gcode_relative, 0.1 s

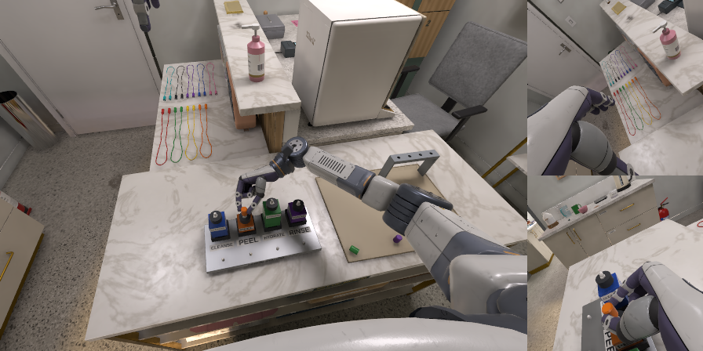R 472 -33 123, -75 43 -50, 51 86 -1, 5, tips 16 32 124, 16 58 126, 6 45 62, -10 43 56, -22 42 51. L 620 80 560, 0 0 -100, -100 0 0, 96, tips 15 12 123, 21 -106 124, 4 -106 125, -13 -107 122, -28 -104 102. Base. Camera 125 -16 687, 62 -13 -77, -20 -98 0

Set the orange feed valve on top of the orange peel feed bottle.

T1 G91 G1 X0.0 Y0.1 Z-4.2 A0.0 B0.0 C0.0 S0.0
